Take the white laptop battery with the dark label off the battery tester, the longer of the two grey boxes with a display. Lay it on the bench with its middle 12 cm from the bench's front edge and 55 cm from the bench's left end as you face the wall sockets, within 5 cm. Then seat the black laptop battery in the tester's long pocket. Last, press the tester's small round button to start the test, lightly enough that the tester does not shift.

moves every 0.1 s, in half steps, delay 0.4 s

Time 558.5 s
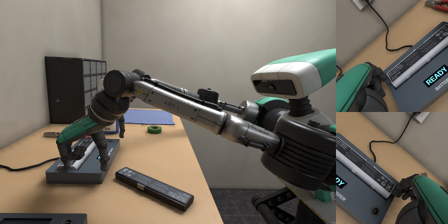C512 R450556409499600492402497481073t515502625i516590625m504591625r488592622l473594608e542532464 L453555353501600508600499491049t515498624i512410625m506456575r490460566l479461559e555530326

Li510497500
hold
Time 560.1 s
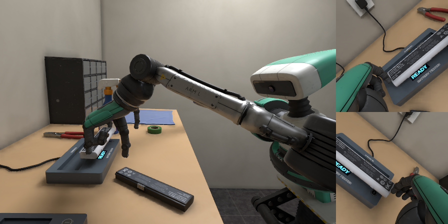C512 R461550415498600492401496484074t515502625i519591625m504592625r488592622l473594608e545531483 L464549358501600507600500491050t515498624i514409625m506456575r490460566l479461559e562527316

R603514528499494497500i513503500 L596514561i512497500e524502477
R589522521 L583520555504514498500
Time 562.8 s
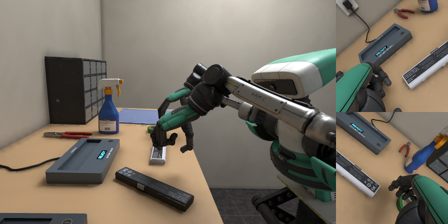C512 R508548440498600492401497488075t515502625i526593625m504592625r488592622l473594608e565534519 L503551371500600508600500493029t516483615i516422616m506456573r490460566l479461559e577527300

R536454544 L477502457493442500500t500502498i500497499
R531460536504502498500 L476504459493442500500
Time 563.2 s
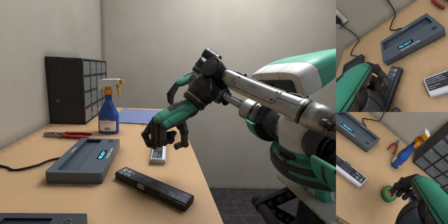C512 R516534451499600497400499492074t515502625i521591625m504592625r488592622l473594608e570529522 L499549363497600505597502526028t515484611i516424610m506456574r490460565l478461559e576524303

R513486513 L485526471494454501500
L490534482496460500500
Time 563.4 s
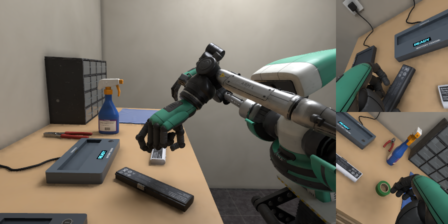C512 R519530454499600498400499493074t515502625i521591625m504592625r488592622l473594608e572528523 L497549360496600504591502541029t515484610i516423609m506456574r490460566l478461559e574523305

L493536489497470498500
L495532492498482499500
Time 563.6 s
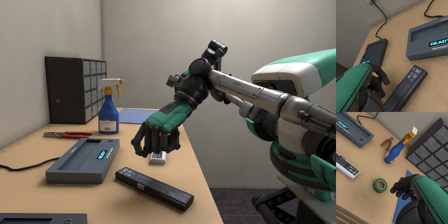C512 R523525458500600499400500494074t515502625i521591625m504592625r488592622l473594608e574527524 L494550355496600500579503561032t515485609i516421609m506456574r490460566l478461560e571521308

L498520496498492499500
L501508498
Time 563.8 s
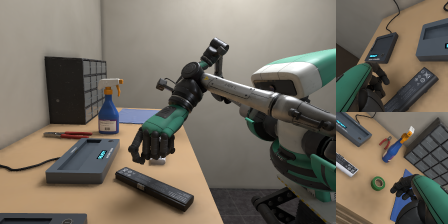C512 R524524460500600500400500495074t515502625i521591625m504592625r488592622l473594608e574527525 L493552353495600498571504571032t515486609i516421609m506456574r490460566l478461560e570520311

L502500501
hold
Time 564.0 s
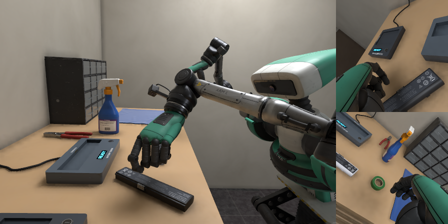C512 R524524460500600500400500495074t515502625i521591625m504592625r488592622l473594608e574527525 L492556351496600496559505581032t515486609i516421609m506456574r490460566l478461560e567521312

hold
L503512499500498500500
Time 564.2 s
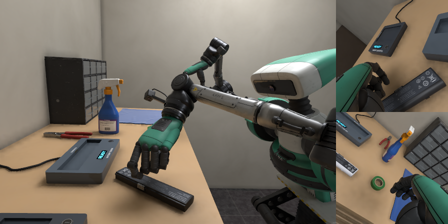C512 R524524460500600500400500495074t515502625i521591625m504592625r488592622l473594608e574527525 L491559350497600496556505583032t515486609i516421609m506456574r490460566l478461560e566522313

L506524499500496500500
L506534499
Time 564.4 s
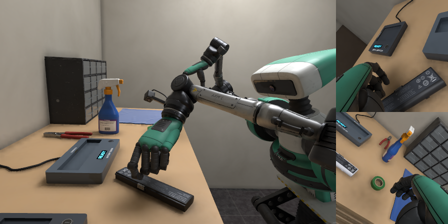C512 R524524460500600500400500495074t515502625i521591625m504592625r488592622l473594608e574527525 L492559350497600496556505583032t515486608i516421609m506456574r490460566l478461560e566522313

L503534499
L501528498
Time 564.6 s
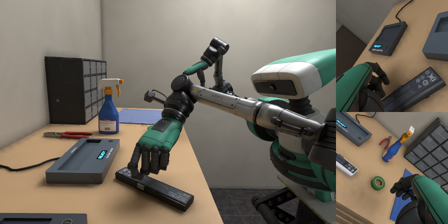C512 R524524460500600500400500495074t515502625i521591625m504592625r488592622l473594608e574527525 L492559350497600496556505583032t515486608i516421609m506456574r490460566l478461560e566522313

L501518498
L502510501
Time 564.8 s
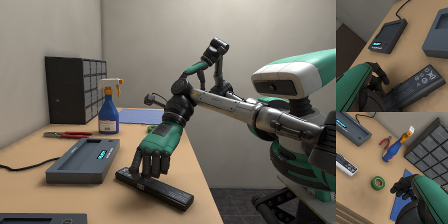C512 R524524460500600500400500495074t515502625i521591625m504592625r488592622l473594608e574527525 L492562350497600495554505584032t515486609i516421609m506456574r490460566l478461560e566523313

hold
hold
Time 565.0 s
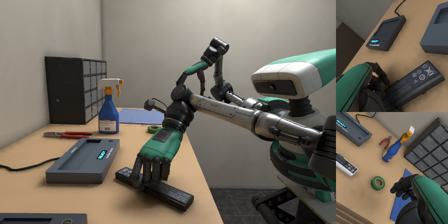C512 R524524460500600500400500495074t515502625i521591625m504592625r488592622l473594608e574527525 L492566350497600495554505584032t515486609i516421609m506456574r490460566l478461560e566525312

Lt500498498i500503499
Lt501492498i501508499
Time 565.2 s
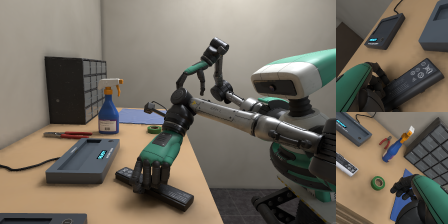C512 R524524460500600500400500495074t515502625i521591625m504592625r488592622l473594608e574527525 L492567350497600495554505584032t515486609i516421609m506456574r490460566l478461560e566526312

Lt502489498i502511499
Lt502489499i501506500
Lt500498500i500503499
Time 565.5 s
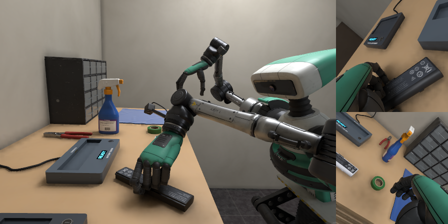C512 R524524460500600500400500495074t515502625i521591625m504592625r488592622l473594608e574527525 L492568350497600495554505584032t515486609i516421609m506456574r490460566l478461560e566526312

Lt500496498i501507496m500500498r500500498l501500498
Lt500491497i502512495m500500497r500500497
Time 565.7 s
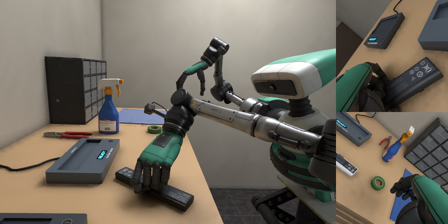C512 R524524460500600500400500495074t515502625i521591625m504592625r488592622l473594608e574527525 L492568350497600495554505584028t516483607i516424608m506456574r490460566l478461560e566526312

Lt501489497i502513495m500500497l501500497
Lt501488497m500500497r500500497
Lm500500497r500500497l501500498
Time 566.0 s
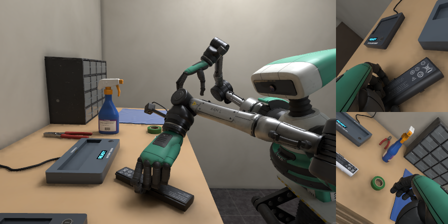C512 R524524460500600500400500495074t515502625i521591625m504592625r488592622l473594608e574527525 L492567350497600495554505584024t516480607i516426609m506456574r490460566l478461560e566526312

Lm500500497l501500498
Lm500500497r500500497l500500498
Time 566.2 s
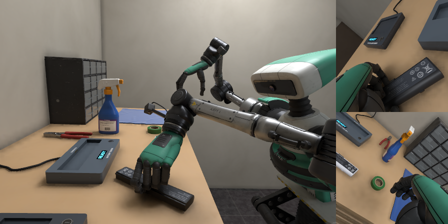C512 R524524460500600500400500495074t515502625i521591625m504592625r488592622l473594608e574527525 L492568350497600496554505584024t516481607i517427607m506456573r490460564l479461558e566526312

hold
Lm500500497r500499497l500500498
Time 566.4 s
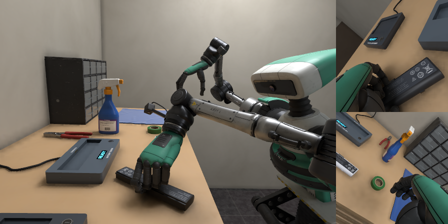C512 R524524460500600500400500495074t515502625i521591625m504592625r488592622l473594608e574527525 L492568350497600496554505584023t516480607i517428607m506456570r490460562l479461556e566526312

L500492500
L500478500m500500497r500499498l500499498e502488504
L500456500499502502500e507478504
R502498501 L498436503499506502500e507472507
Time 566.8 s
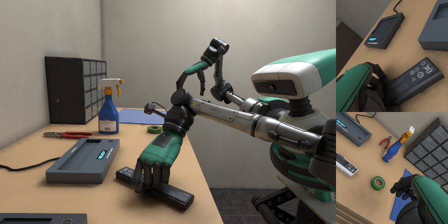C512 R524524460500600500400500495074t515502625i521591625m504592625r488592622l473594608e574527525 L492568350497600496554505584023t516480607i517427607m506456568r490460560l479461555e566526312

L480430513499516502500t501488496m500499499r499499499l500499499
L450440530499528502500
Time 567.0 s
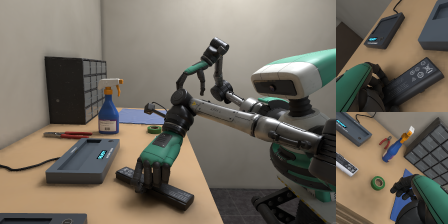C512 R524524460500600500400500495074t515502625i521591625m504592625r488592622l473594608e574527525 L492568350497600496554505584023t516480607i517427607m506456566r490460558l479460553e566526312

L423464543499540502500
L408484551499546502500r500498499l500499499
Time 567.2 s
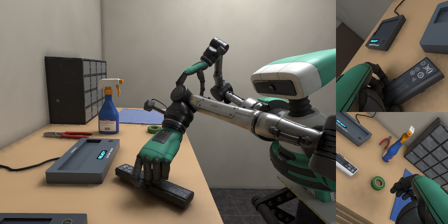C512 R524524460500600500400500495074t515502625i521591625m504592625r488592622l473594608e574527525 L492564350497600495555505584023t516480607i517428607m506456564r490459557l478460552e566524312

L404494555498550503500e468508546
L404496555498554503500e468508551
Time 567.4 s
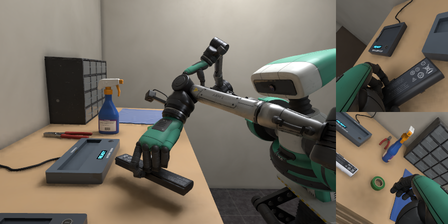C512 R524524460500600500400500495074t515502625i521591625m504592625r488592622l473594608e574526525 L492559350497600495557506582023t516480607i517428607m506456564r490459557l478460552e567521313

L404496555498556506500e470510552
L404496555500554504500
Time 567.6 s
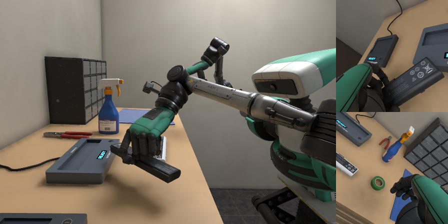C512 R524524460500600500400500495074t515502625i521591625m504592625r488592622l473594608e575526525 L483553355496600496568506573024t517480607i517428607m506455563r490458556l478459551e564520318

L407498553500550504500
R500498500 L414496550501542506500
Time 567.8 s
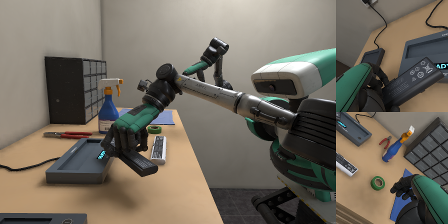C512 R524524460500600500400500495074t515502625i521591625m504592625r488592622l473594608e574526525 L474553360495600496580506560024t517480607i517428607m506455563r490457556l478458551e560521323

L427498541500534507500
L440502535501526506500
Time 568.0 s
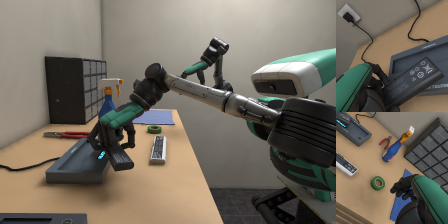C512 R524524460500600500400500495074t515502625i521591625m504592625r488592622l473594608e574526525 L464552366494600496590507543024t517480607i517428607m506455563r490457556l478458551e557522329

L458510525500518504500
L476520516500510504500
